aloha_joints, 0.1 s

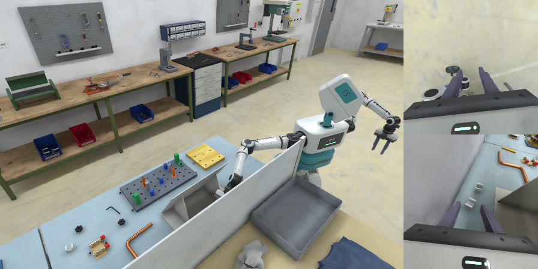R joints 91 106 -95 67 -114 41 34, 307 -916 52, 38 -66 -64, -86 -50 0, 61. L joints 51 132 -52 132 114 -79 106, 201 470 68, 0 0 -100, 98 17 0, 50. Torso joints 238. Base. Camera 1003 -1236 1147, -78 29 -56, 35 93 -2
[0.896, 2.306, -0.901, 2.297, 1.985, -1.381, 1.845, 0.39, 1.586, 1.843, -1.662, 1.176, -1.989, 0.715, 0.594, 0.48, 0.238, 0.000, 0.000, 0.000]

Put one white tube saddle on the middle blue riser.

[0.896, 2.305, -0.901, 2.296, 1.984, -1.380, 1.845, 0.39, 1.577, 1.768, -1.731, 1.034, -1.875, 0.622, 0.505, 0.48, 0.238, 0.000, 0.000, 0.000]
